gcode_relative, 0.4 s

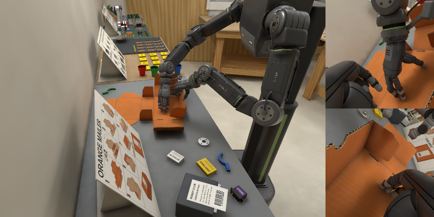R 484 4 814, 1 0 -100, 9 100 1, 81, tips 13 -10 103, 18 89 104, 3 90 105, -11 90 102, -24 88 86. L 426 75 911, 19 -4 -98, -91 37 -19, 23, tips 12 -15 104, 13 -65 105, 6 -36 61, -8 -33 52, -18 -33 48. Base. Camera 496 975 1463, 1 -82 -57, -100 -1 -1

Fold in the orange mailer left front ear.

T2 G91 G1 X40.4 Y10.7 Z0.6 A2.4 B1.5 C-14.6 S24.1
T2 M100 (index) 0.0 1.3 0.0
T2 M100 (middle) 0.0 0.2 1.1
T2 M100 (ring) 0.0 -0.1 2.1
T2 M100 (little) 0.8 -0.2 1.0
